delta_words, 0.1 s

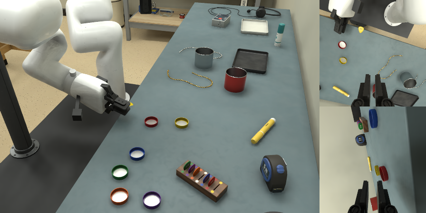R -120 502 704, 88 20 -43, -11 97 24, 14. L -42 252 839, 0 100 0, -2 0 100, 7. Camera 552, -1 58 81, 100 1 0

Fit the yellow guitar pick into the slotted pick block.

R left 20 down 8 away 51 tipnear 7 ccw 6 tipright 4 L right 0 tipaway 0 open 1
